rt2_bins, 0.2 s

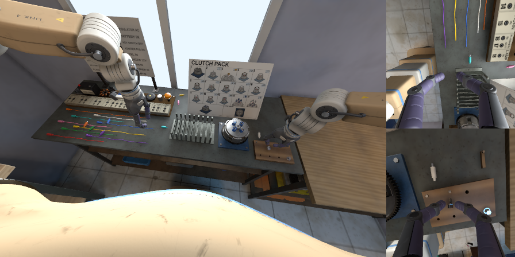R 411 -332 859, 12 -3 -99, -23 -97 0, 17, tips 0 -18 146, 0 16 146. L 373 248 992, 0 0 -100, 100 0 0, 23, tips 0 20 146, 0 -20 147. Base. Head 8 57. Camera 87 9 1428, 53 8 -84, 14 -99 0

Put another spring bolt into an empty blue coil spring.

0 124 129 130 123 101 128 208 128 128 128 128 128 128 128 128 128 128 128 128 207 128 128 128 128 128 128 128 128 128 128 128
